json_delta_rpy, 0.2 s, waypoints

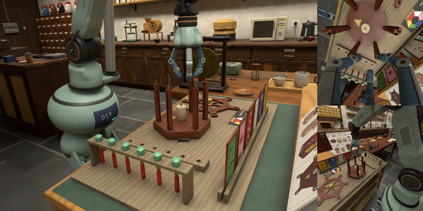R 481 -10 1041, 2 -6 -100, 100 2 2, 45, tips 0 -30 146, 27 15 146, -27 16 147. Base. Camera 802 -658 1212, -53 77 -36, 84 54 -6

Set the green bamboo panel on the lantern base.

{"arm": {"position": {"x": 72.7, "y": -68.1, "z": -5.6}, "rotation": {"roll": -6.3, "pitch": -3.6, "yaw": 0.7}, "thumb": {"thumb_x": 0.0, "thumb_y": -0.1, "thumb_z": 0.0}, "index": {"index_x": -0.8, "index_y": -0.8, "index_z": -0.3}, "middle": {"middle_x": 0.1, "middle_y": 0.0, "middle_z": 0.1}}, "base": {"forward": -0.5, "left": -0.1, "turn_left": 0.0}}
